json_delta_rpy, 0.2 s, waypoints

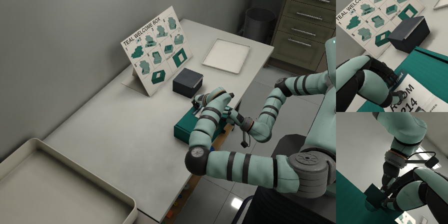R 454 -8 944, 93 16 -33, 32 5 95, 4, tips 12 30 106, 18 48 105, 3 47 105. L 530 -12 931, 3 -15 -99, -97 22 -6, 23, tips 13 -23 104, 18 -61 106, 4 -56 105. Base. Camera 151 791 1860, 39 -56 -73, -82 -57 0

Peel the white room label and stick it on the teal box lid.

{"right": {"position": {"x": -4.2, "y": -1.2, "z": 2.5}, "grip": 0.23, "thumb": {"thumb_x": 0.0, "thumb_y": -8.0, "thumb_z": -2.0}, "index": {"index_x": 0.0, "index_y": 10.0, "index_z": 0.0}, "middle": {"middle_x": 0.0, "middle_y": 9.0, "middle_z": 0.0}}, "left": {"position": {"x": -0.4, "y": 0.9, "z": -11.0}, "rotation": {"roll": 0.0, "pitch": 0.5, "yaw": 0.0}, "grip": 0.63, "thumb": {"thumb_x": -2.0, "thumb_y": 22.0, "thumb_z": 1.0}, "index": {"index_x": 0.0, "index_y": 1.3, "index_z": -0.2}, "middle": {"middle_x": -1.0, "middle_y": -14.0, "middle_z": 4.0}}}
